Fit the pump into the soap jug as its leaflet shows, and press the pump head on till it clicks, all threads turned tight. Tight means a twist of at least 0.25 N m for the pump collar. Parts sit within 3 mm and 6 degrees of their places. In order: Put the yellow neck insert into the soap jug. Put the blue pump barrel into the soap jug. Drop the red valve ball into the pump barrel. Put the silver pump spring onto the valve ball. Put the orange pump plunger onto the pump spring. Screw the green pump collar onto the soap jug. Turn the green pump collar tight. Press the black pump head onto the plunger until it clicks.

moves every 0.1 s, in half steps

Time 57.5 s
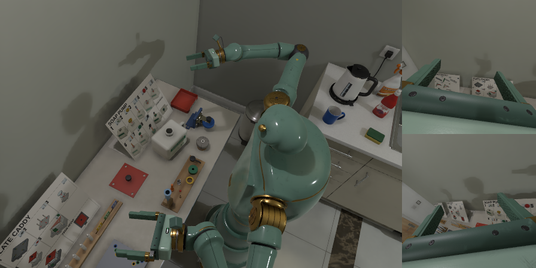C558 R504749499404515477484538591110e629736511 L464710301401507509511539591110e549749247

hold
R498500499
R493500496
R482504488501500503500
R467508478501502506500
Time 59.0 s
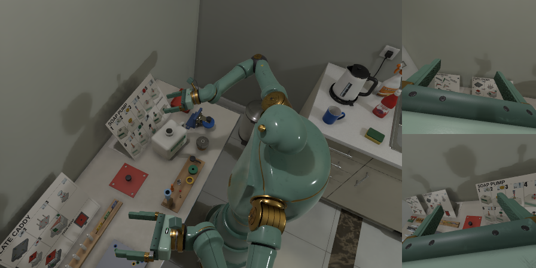C558 R480786469406532493503529596110e586762516 L464710301401507509511539591110e549749247

R550636387524486449500e438590460
R568626382523476446500e447594449
R579606387524470449500e458590444
R581584395522466455500e468580443
R577564407518464462500e476568446
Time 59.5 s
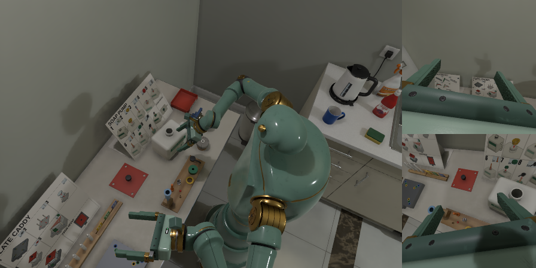C558 R498820437434574489490505599110e574786503 L464710301401507509511539591110e549749247

R570546422515464469500e484556451
R558530440511470476500e489544459
R546520456509476482500e493532467
R526510474505486489500e496520481
R512504489502494494500
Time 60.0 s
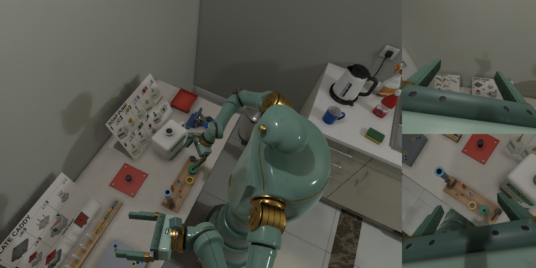C558 R511828422453587484466500594110e571796493 L464710301401507509511539591110e549749247

hold
R500500500500500500500
hold
R500500500500500500495
R500514500
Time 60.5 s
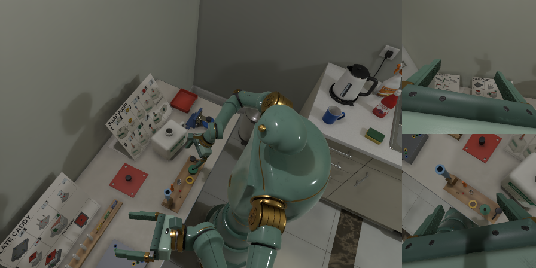C558 R512828422454587483466500594105e571797492 L464710301401507509511539591110e549749247

R500534500500500500490
R501560498
R502582497499498502491
R502592497
R501596498499498502490
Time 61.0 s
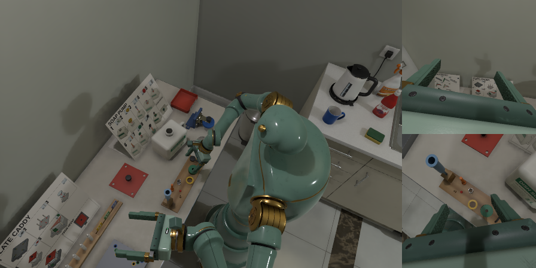C558 R512845421454587483465500594086e576800491 L464710301401507509511539591110e549749247

R501598498
R502598497500498500490
R502598497e516524475
R502596497499498502494
R502586497
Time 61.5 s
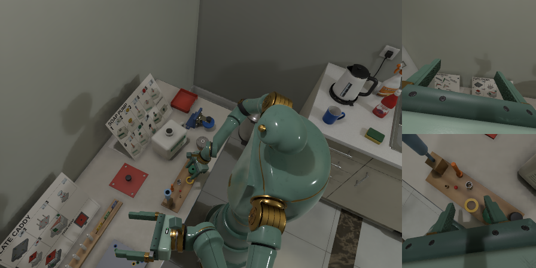C558 R512871420454587482463501593060e580806485 L464710301401507509511539591110e549749247

R501572498
R503550499
R503532499
R500514500
R500504500500500500497
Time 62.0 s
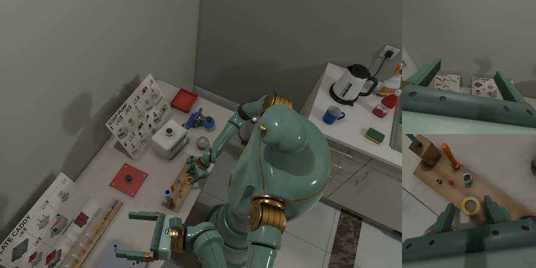C558 R512883420454587481463501593060e581809481 L464710301401507509511539591110e549749247

hold
hold
hold
hold
hold
hold
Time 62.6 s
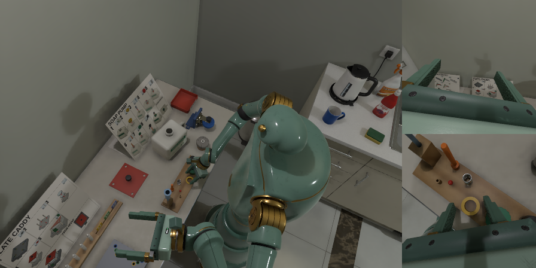C558 R512883420454587481463501593057e580809481 L464710301401507509511539591110e549749247

R500514500502492501500
R499530497502486501500
R499538497500490500497
R501534498500496500500
R503522499500498500500
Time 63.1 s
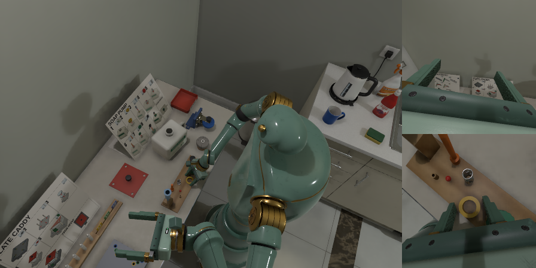C558 R512890419455587479457500590054e578810479 L464710301401507509511539591110e549749247

hold
hold
R499498502500500500493
hold
R500500500500500500493
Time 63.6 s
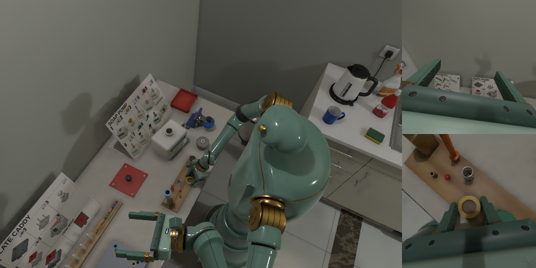C558 R512891419455587479457500590047e578810479 L464710301401507509511539591110e549749247

hold
R500500500500500500493
hold
hold
R500500500500500500504
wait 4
R500470500
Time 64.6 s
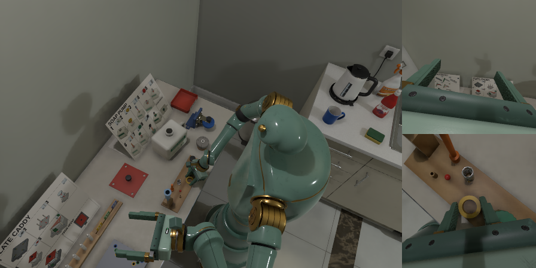C558 R512891419455587478456500590043e578810479 L464710301401507509511539591110e549749247

R498442506500504500500
R489428528500512500500
R479432553500520500500
R471436570500528500500e512476536
R469442577500532500500e511478531
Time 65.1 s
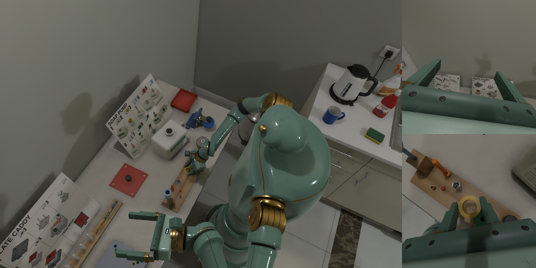C558 R508875429453587485469500595043e580804488 L464710301401507509511539591110e549749247

R468444582500532500500e508476532
R468444582500532500500
R468444582500534500500
R467444584500534500500
R468446582500532500500
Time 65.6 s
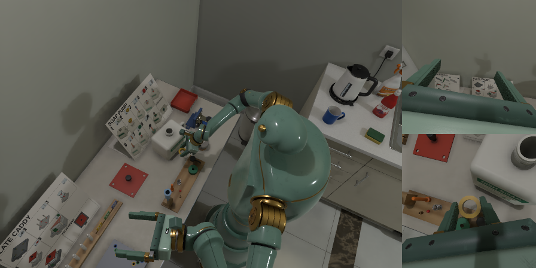C558 R499860450450587499499500600043e581797496 L464710301401507509511539591110e549749247

R469448585501530498500
R468456586501528498500
R468468586500526500500
R472484572500520500500
R479494553502512501500
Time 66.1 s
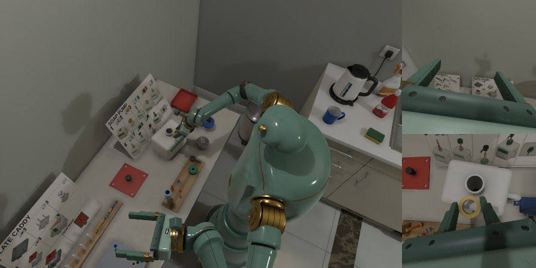C558 R491850472452587511522500597043e579790501 L464710301401507509511539591110e549749247

R490500529
hold
hold
hold
R484500502
